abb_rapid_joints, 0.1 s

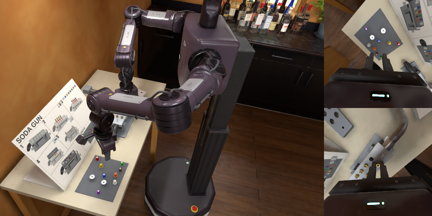R joints 89 21 -112 106 -68 -7 55, 386 -49 955, 0 0 -100, -87 -49 0, 11. L joints 110 60 -128 106 -68 4 -17, 446 321 1017, 0 0 -100, 49 -87 0, 25. Torso joints 861. Base. Camera 314 929 1812, -9 -75 -66, -100 5 9
T_ROB_R: MoveAbsJ [88.5,20.6,-112.3,105.7,-68.4,-7.5,54.6], vmax, fine, tool0;
T_ROB_R: g_MoveTo 10.7;
T_ROB_L: MoveAbsJ [110.4,60.5,-127.8,106.5,-68.1,3.8,-17.2], vmax, fine, tool0;
T_ROB_L: g_MoveTo 25.1;
Set_torso [860.8];
Set_base [0.0,0.0,0.0];

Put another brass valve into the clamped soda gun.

T_ROB_R: g_MoveTo 25.7;
